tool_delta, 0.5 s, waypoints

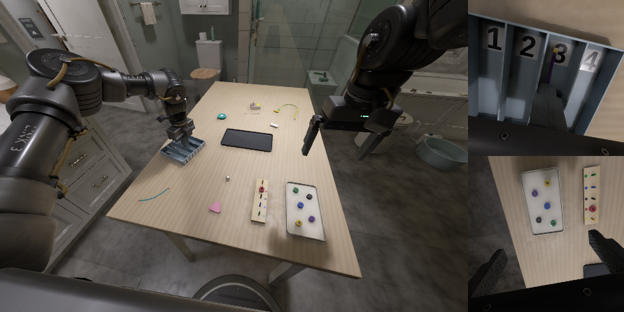R 228 247 261, 0 100 0, -99 0 13, 110. L -218 473 535, 0 100 0, 50 0 87, 0. Camera 487, 0 71 71, 100 0 0

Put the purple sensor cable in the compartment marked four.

R500500500 L500501474500500498500
